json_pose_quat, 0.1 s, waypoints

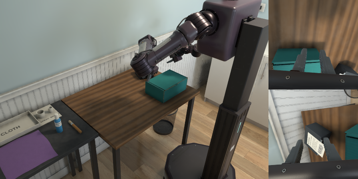R 499 -126 942, 75 -2 -66, -66 6 -75, 45. L 405 194 941, 25 0 -97, 97 1 25, 28. Base. Camera -493 1148 1720, 61 -57 -55, -68 -73 0
{"right": {"position": [0.499, -0.126, 0.942], "rotation": [0.292, -0.623, 0.666, -0.290], "gripper": 0.045}, "left": {"position": [0.405, 0.194, 0.941], "rotation": [0.088, 0.697, 0.706, 0.089], "gripper": 0.028}, "base": [0.000, 0.000, 0.000]}

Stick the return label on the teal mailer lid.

{"right": {"position": [0.515, -0.083, 0.927], "rotation": [0.255, -0.599, 0.711, -0.267]}, "left": {"position": [0.406, 0.195, 0.940], "rotation": [0.089, 0.696, 0.707, 0.088]}}
